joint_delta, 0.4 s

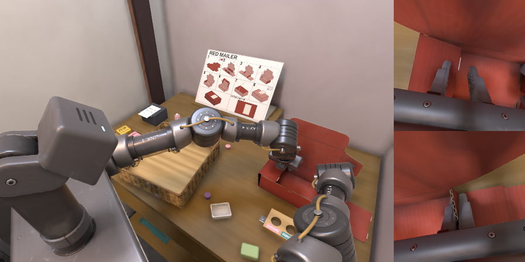R joints 89 -1 -120 30 -41 12 -62, 819 -117 20, 52 16 -84, 29 -96 0, 2. L joints 98 -12 -114 39 -68 -3 -21, 742 37 81, 48 13 -87, 25 -97 0, 30. Torso joints 665. Base. Camera 132 -267 751, 42 66 -62, 82 -57 -5

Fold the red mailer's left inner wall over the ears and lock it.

R484505506505530476501498 L497507500508504494500470 B500500500
